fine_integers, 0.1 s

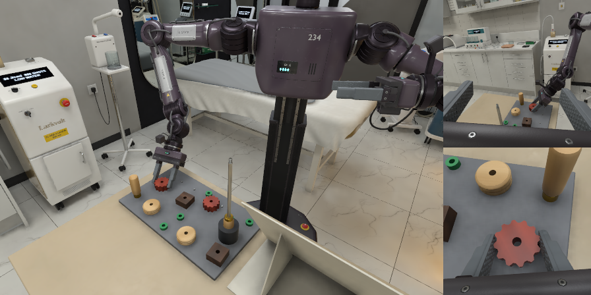R 373 -413 831, 67 -9 -74, -13 -99 0, 54. L 449 83 1259, -4 -100 -7, -98 6 -21, 110. Base. Camera 1015 -24 1448, -81 -21 -54, -26 97 1
37313,-41306,83146,28809,-1884,11225,5360,44902,8296,125934,11117,-14373,12920,11000,0,0,0

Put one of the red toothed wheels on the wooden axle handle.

37545,-40602,84650,28799,-1886,11240,4389,44921,8268,125925,11113,-14386,12927,11000,-19,-13,-3
